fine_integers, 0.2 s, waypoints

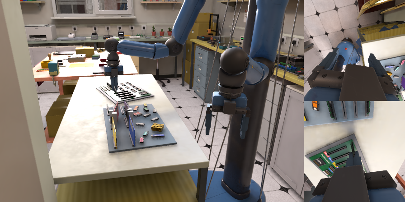R 526 -309 77, 0 0 -100, 100 -9 0, 5. L 354 365 114, 1 1 -100, 81 -59 0, 94. Base. Camera 827 879 477, -37 -85 -37, -92 40 0
52584,-30861,7720,-23210,-21128,-65,471,35391,36508,11419,-27966,-14230,-245,9400,0,0,0

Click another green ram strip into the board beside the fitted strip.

52416,-36243,7720,-22070,-22312,-60,0,35374,36450,11331,-27962,-14227,-246,9400,-1,-15,-1
